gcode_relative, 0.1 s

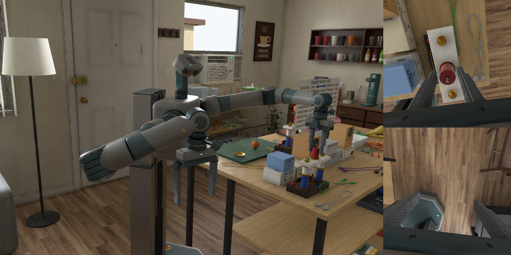R 285 -545 233, 0 0 -100, -63 -78 0, 128. L 723 177 223, 0 0 -100, 81 -58 0, 48. Base. Camera 535 -1494 712, -26 93 -24, 96 28 3

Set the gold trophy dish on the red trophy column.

T2 G91 G1 X-0.3 Y0.2 Z9.3
